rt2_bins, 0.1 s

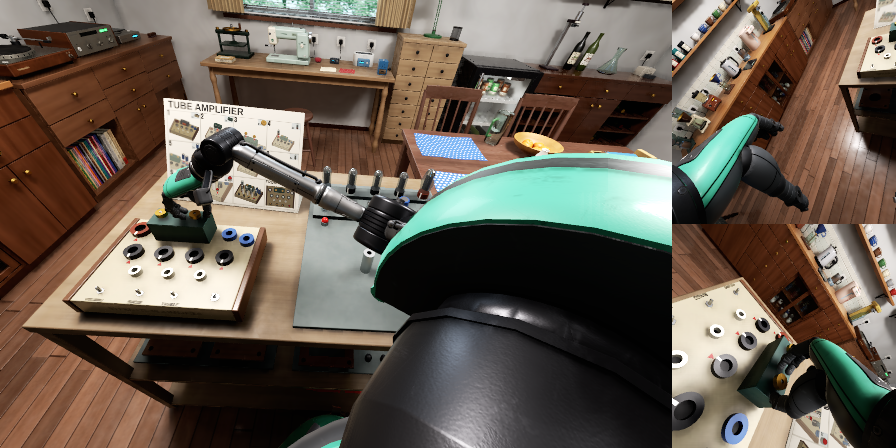R 616 -213 133, 18 -11 -98, 72 69 6, 35, tips 15 22 125, 23 72 125, 6 72 125, -10 40 66, -21 40 59. L 310 414 395, 0 0 -100, -100 0 0, 96, tips 15 12 123, 21 -106 124, 4 -106 125, -13 -107 122, -28 -104 102. Base. Head -50 40. Camera 95 -65 552, 42 -58 -69, -76 -64 7

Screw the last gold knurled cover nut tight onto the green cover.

0 128 128 127 137 140 129 161 128 128 128 128 128 128 128 128 128 128 128 128 128 128 128 128 128 128 128 128 128 0 128 128 128 128 128 128 128 128 128 128 128 128 128 128 128 128 128 128 128 128
